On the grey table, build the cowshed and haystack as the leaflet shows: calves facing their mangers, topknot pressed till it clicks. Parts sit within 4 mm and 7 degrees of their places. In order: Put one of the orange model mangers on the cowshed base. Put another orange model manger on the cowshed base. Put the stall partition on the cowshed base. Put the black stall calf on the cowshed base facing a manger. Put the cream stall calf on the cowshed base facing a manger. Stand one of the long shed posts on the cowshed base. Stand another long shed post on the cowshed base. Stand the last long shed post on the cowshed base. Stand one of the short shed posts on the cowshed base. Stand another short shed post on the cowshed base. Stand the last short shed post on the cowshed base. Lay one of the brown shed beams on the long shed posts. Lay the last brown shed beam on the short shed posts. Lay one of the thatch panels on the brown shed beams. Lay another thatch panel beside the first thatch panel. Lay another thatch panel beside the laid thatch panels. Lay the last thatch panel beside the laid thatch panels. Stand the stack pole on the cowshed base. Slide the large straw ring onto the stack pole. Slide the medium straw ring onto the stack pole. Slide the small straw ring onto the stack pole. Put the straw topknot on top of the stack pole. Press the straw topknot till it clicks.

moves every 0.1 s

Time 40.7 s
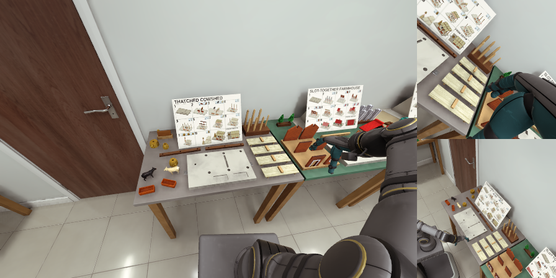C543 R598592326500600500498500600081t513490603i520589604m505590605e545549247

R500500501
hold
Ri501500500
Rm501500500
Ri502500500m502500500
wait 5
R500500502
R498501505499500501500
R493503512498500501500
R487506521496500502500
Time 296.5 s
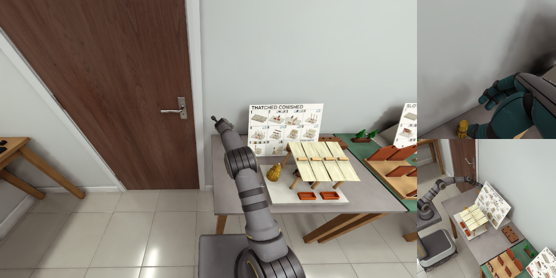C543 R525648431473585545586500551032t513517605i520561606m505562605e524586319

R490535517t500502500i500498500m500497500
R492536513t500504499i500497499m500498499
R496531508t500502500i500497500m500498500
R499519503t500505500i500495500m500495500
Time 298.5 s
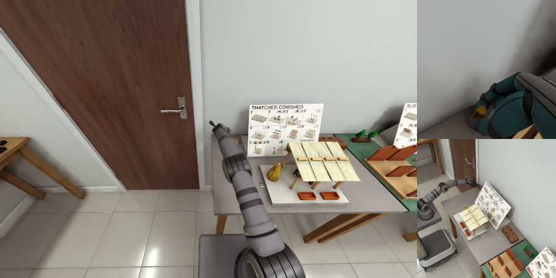C543 R525658435473585545586500551012t513526604i520550605m505552605e525600323

R515457478493498497500
R525452465489495496500
R532453456488492496500
R537456450488489497500t501511497i499494498m500495498
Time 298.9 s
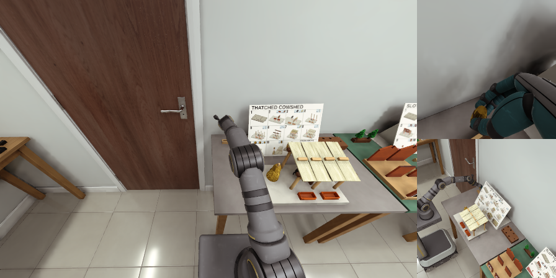C543 R533643424474590534583502556012t513526604i520550605m505552605e528582317

R539459447489487498500t501513496m500494498
R540461445491485499500i498493498
R541463444492483500500
R542466443494481501500
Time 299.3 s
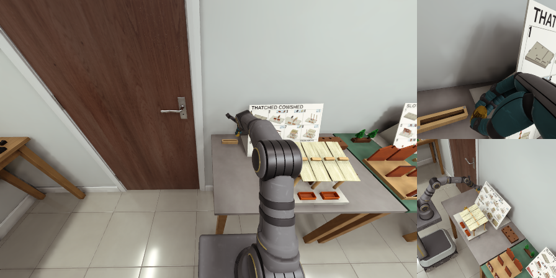C543 R544630406471593521572507569012t513526604i520550605m506552605e538563303

R543470442496479503500
R544474441498477504500
R546478440500475505500
R547482439502474506500
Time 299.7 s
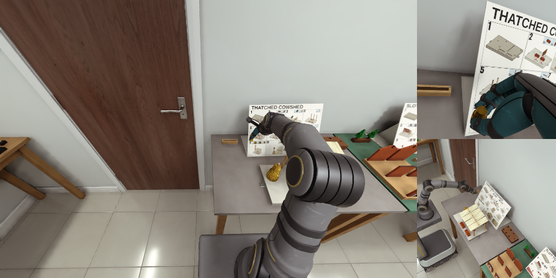C543 R558622386463592510552512584012t513526604i520550605m506552605e548554287

R547486439505472507500
R547488439507470508500
R547491440509469508500
R546495442511469509500
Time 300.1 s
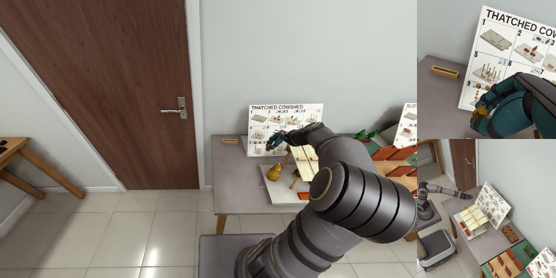C543 R572619366454589502522509597012t513526604i520550605m506552605e553551276

R543500446512471509500
R531508462509479507500
R518515479
R507514493
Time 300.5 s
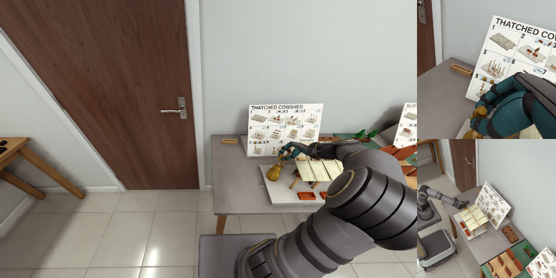C543 R581621354447585500499500600012t513526604i520550605m506552605e560553274

Rt501509497i499495498m499495498
R501503500
hold
hold
hold
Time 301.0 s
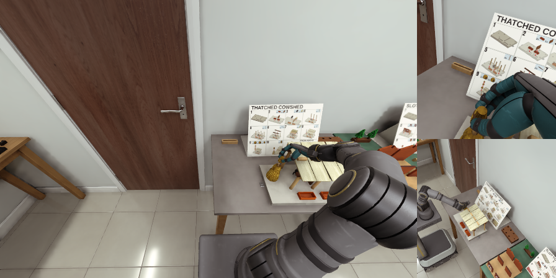C543 R582623354447585499499500600012t513526604i520550605m505552605e562554275

R500502500
R500505500
R500507501
R500508501
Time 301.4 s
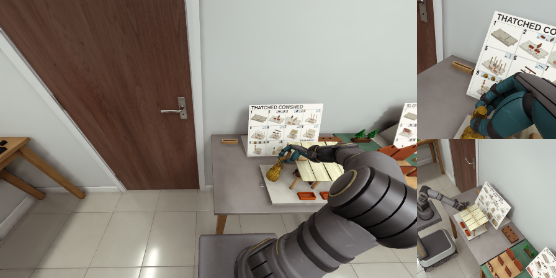C543 R582624354447585499499500600012t513526604i520550605m505552605e562554275

R500507501
R500506500
R500505500
R500505500
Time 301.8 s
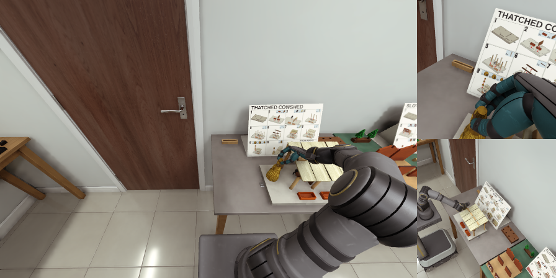C543 R582626354447585499499500600012t513526604i520550605m505552605e563554275

R500506501
R500507501
R500507501
R500507500
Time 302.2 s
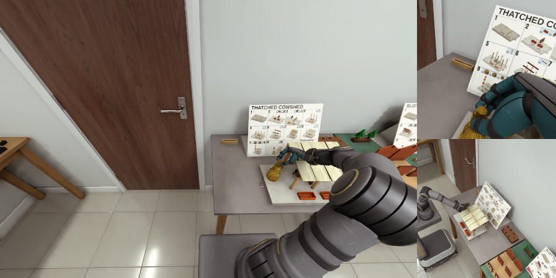C543 R582629354447585499499500600012t513526604i520550605m505552605e564555276

R501506500
hold
hold
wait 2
Rt500506499i500497499m500497499
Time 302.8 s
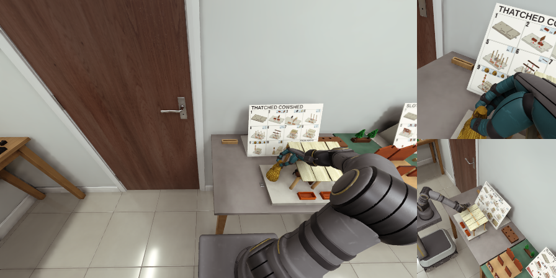C543 R582630354447585499499500600012t513526604i520550605m505551605e564555276

R500501501t500501500i500499500m500499500
Rt500499500i500501500m500501500
R499500501t500499500i500502500m500502500
R499498500t500498500i500503500m500503500
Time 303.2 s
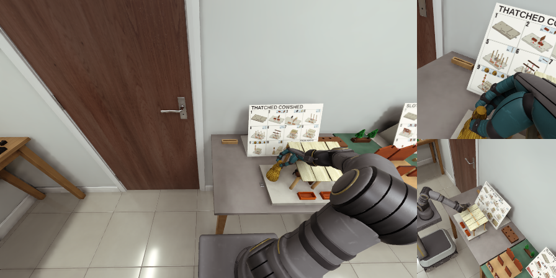C543 R582630354447585499499500600015t513524604i520551605m505553605e564555276

R500496500t500498500i500503500m500503500
R500491500t500495500i500507500m500506500
R500485500500500498500t500496500
R499474500500500490500i500505500
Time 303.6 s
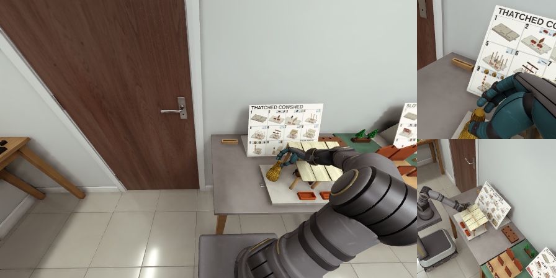C543 R582628354447585499499500600025t513520604i520557605m505558605e563554275

R497465500500499480500
R495465500501499468500
R493472500501500461500t500498500i500503500m500502500
R494481500501500463500t500496500i500505500m500504500
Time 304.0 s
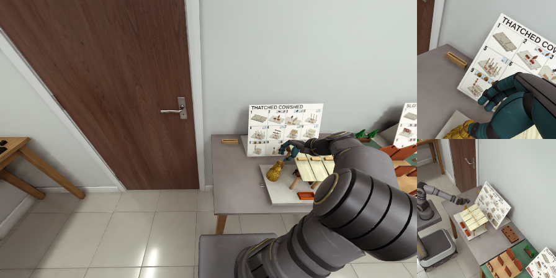C543 R581618354474597500498500600028t513519604i520559605m505560605e549550270

R496488500500500472500i500504500
R498494501500500483500
hold
hold
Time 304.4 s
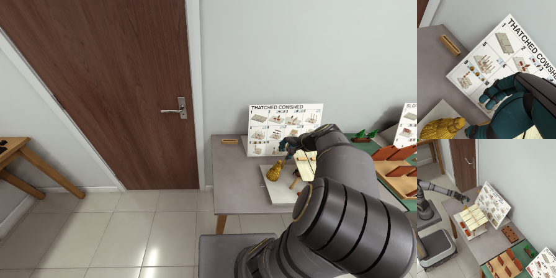C543 R581615354500600500498500600035t513516604i520563605m505563605e540548266

hold
hold
R500507501
R501516501
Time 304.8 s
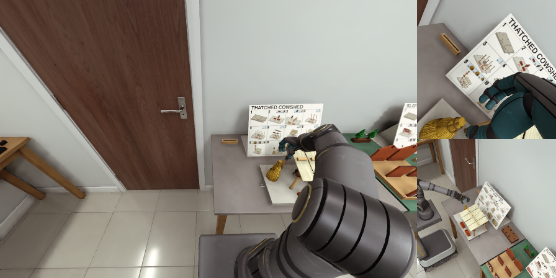C543 R581616354500600500498500600035t513516604i520563605m505563605e540548266

R501528502
R501536502
R500535501
R500529501t500504500i500497500m500498500
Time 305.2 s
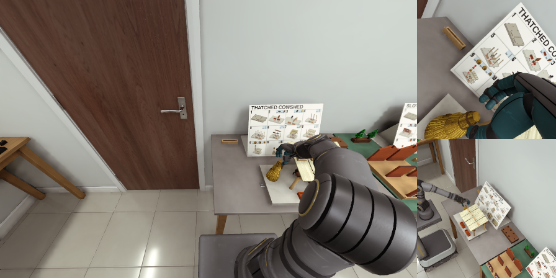C543 R581626354500600500498500600035t513516604i520563605m505563605e544549268

R500518500t500506500i500495500m500495500
Ri500495500
Rt500505500i500495500m500495500
Rt500504500i500495500m500495500
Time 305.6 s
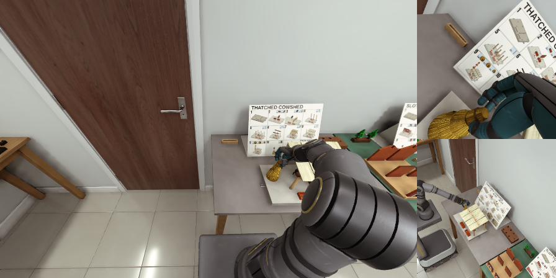C543 R581630354500600500498500600023t513522604i520557605m505558605e545549269

Rt500504500i500495500m500495500
Rt500504500i500495500m500495500
Rt500504500i500495500m500495500
Rt500504500i500495500m500495500
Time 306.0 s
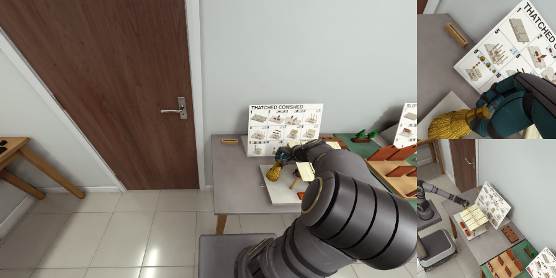C543 R581630354500600500498500600015t513525605i520552606m505552605e545549269

Rt500499500i499500500m500495500
Rt500503499i499498499m500499499
Rt501509497i499496498m500498498
Rt501515496i499494498m500497498
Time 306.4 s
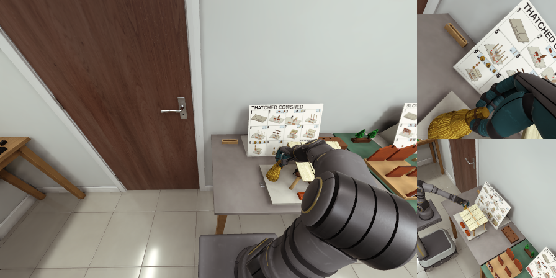C543 R581630354500600500498500600013t513526604i520551605m505551605e545549269

Rt501511497i500495499m500497499
hold
Ri499494498m500496498
Rm500495498
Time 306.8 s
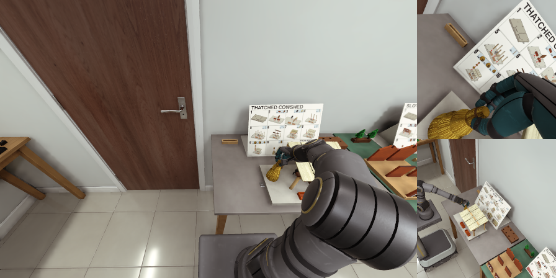C543 R581630354500600500498500600012t513527604i520552605m505551605e545549269

Rt501510497
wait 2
Rt501511497i499494498
R500499500
hold
R501499499t501512496
